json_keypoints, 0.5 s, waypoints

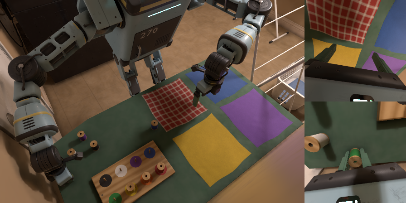R 398 -646 812, 0 0 -100, 99 10 0, 30. L 464 11 923, 0 0 -100, 0 100 0, 110. Base. Camera 771 -491 1645, -48 33 -81, 57 82 0
{"right": {"points": [397.9, -646.2, 932.0, 373.1, -648.7, 812.0, 422.5, -643.8, 812.0]}, "left": {"points": [464.4, 11.1, 1043.3, 464.3, 76.0, 923.3, 464.4, -54.0, 923.4]}, "base": [0.0, 0.0, 0.000]}

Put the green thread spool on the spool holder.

{"right": {"points": [398.7, -644.7, 951.5, 375.5, -647.1, 831.5, 421.9, -642.4, 831.5]}, "left": {"points": [464.7, 11.1, 1043.2, 464.7, 76.1, 923.2, 464.8, -53.9, 923.3]}, "base": [-0.1, -0.1, 0.000]}
